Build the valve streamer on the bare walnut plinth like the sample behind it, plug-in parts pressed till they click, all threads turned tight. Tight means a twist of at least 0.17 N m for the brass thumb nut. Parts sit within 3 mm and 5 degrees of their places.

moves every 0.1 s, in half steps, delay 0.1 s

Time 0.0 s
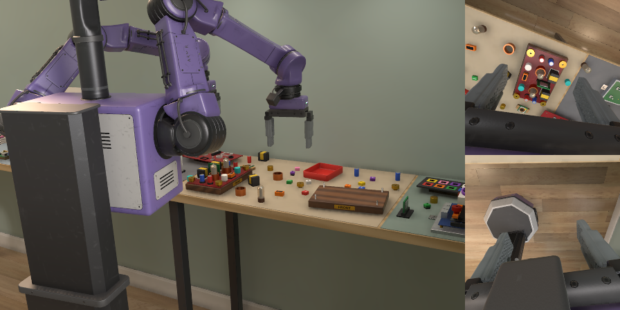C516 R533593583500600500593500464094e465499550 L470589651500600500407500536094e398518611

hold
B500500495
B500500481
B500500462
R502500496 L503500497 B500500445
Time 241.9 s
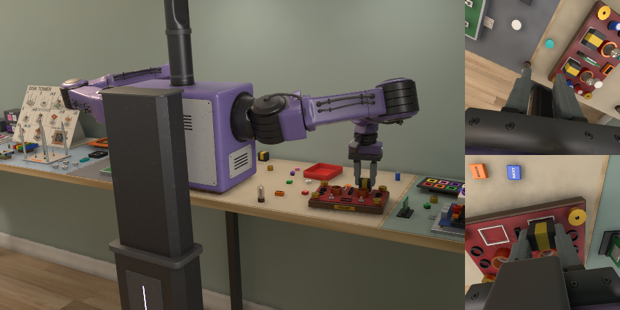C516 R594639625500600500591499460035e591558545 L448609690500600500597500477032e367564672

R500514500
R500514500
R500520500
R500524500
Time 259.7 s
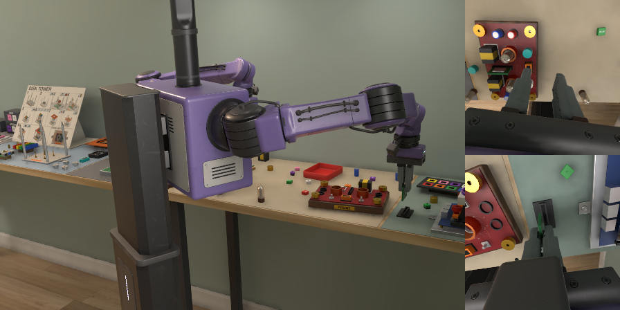C516 R613629596500600501586500449008e576554523 L504609681500600500576500435032e423564702

R397454596500488502500
R391472603500488500500
R386488606500486500500e489482577
R394512599500488500500e489496579
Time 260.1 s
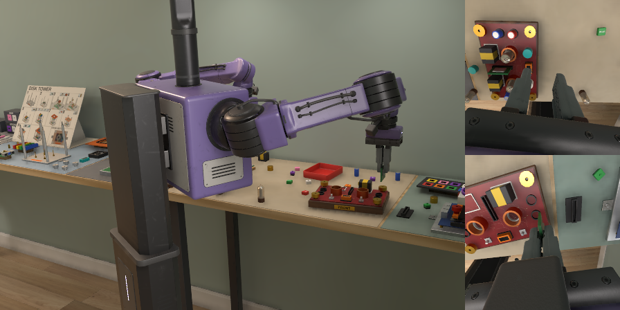C516 R601622608500600500588500453008e575551530 L504609681500600500576500435032e423563702

R407540586500488500500e491516576
R433564563
R459574538
R480564518
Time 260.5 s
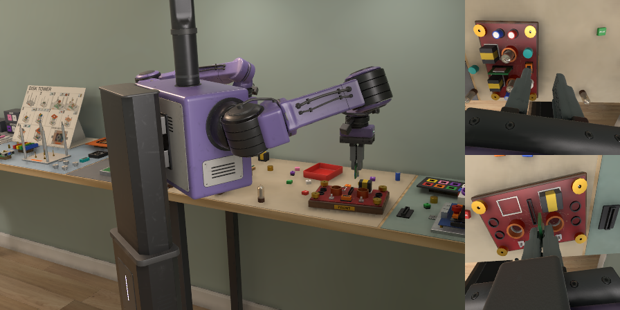C516 R585627623500600500591500459008e573552543 L504609681500600500576500435032e423563702

R492542507
hold
hold
hold
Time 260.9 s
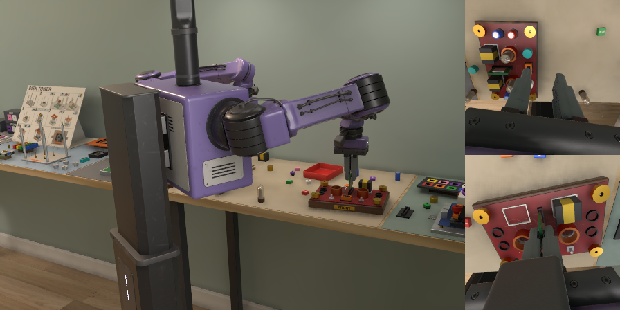C516 R583634624500600500591500459008e573555545 L504609681500600500576500435032e423563702

hold
R500500498
R500504498
R500508498500498500500
R500510498
